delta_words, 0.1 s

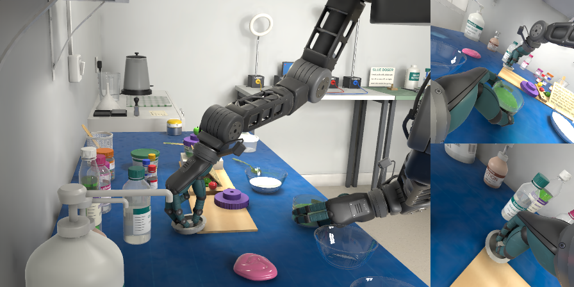R -44 409 900, 12 99 2, -91 12 -39, 9, tips 15 34 124, 24 58 126, 6 59 125, -10 42 56. L 238 408 965, -59 46 67, 75 2 66, 71, tips 15 -6 124, 24 -91 125, 6 -91 125, -10 -43 56. Base. Camera 433, 1 25 97, 100 -3 0

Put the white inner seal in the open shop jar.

R right 0 close 9t502516495i498491497m501494497r500500500 L right 0 tipaway 0 close 15t502466495i499518500m499516498r500500500 B500500500
